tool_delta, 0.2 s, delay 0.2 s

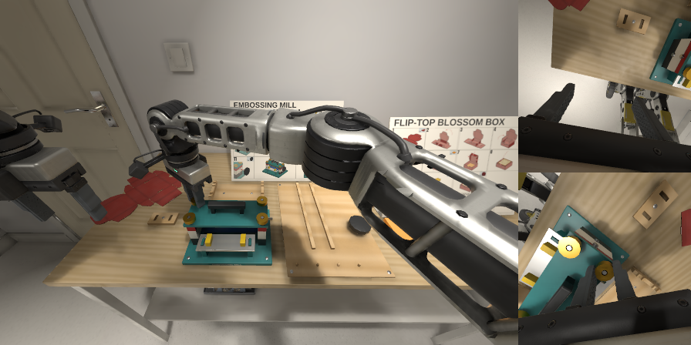R -162 325 313, 0 100 0, -78 0 62, 25. L -336 243 201, 0 100 0, 100 0 1, 87. Base. Head 0 37. Camera 435, 0 61 80, 100 0 0

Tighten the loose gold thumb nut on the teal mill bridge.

R499501501500500593475 L500500500 B500500500 E499500
